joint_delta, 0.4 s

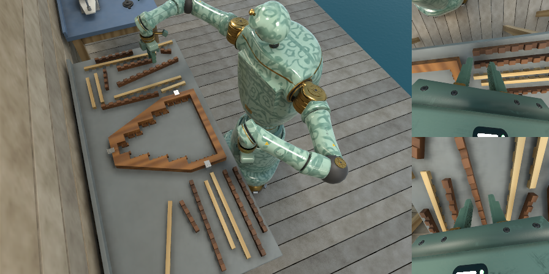R joints 107 76 -87 100 135 -122 65, 465 -448 106, 0 0 -100, -2 100 0, 32. L joints 111 64 -86 122 143 -122 72, 419 276 127, 0 0 -100, 50 86 -1, 30. Torso joints 259. Base. Camera 795 593 1080, -28 -43 -86, -85 53 1

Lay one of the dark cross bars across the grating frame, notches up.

R453471504433442560426500 L393594541421407523216500 B500500500
